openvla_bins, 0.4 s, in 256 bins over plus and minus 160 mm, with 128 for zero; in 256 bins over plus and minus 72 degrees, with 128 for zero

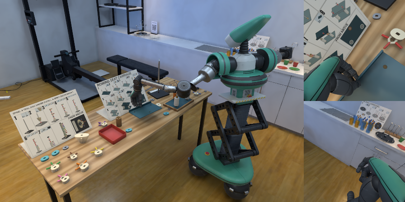R 849 -352 2200, -30 72 63, 54 -42 73, 34, tips 16 13 110, 15 80 110, 6 44 74, -10 40 66, -21 39 60. L -91 36 1648, 19 97 11, 43 2 -90, 0, tips 17 -40 124, 20 -55 125, 3 -52 125, -11 -47 120, -28 -51 109. Base. Camera 940, 1 -87 -49

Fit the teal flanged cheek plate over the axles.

128 128 128 128 128 128 90 128 128 128 128 128 128 128 128 128 128 128 128 128 128 128 128 128 128 128 128 128 0 128 129 129 128 128 128 128 128 128 128 130 127 128 128 128 124 109 136
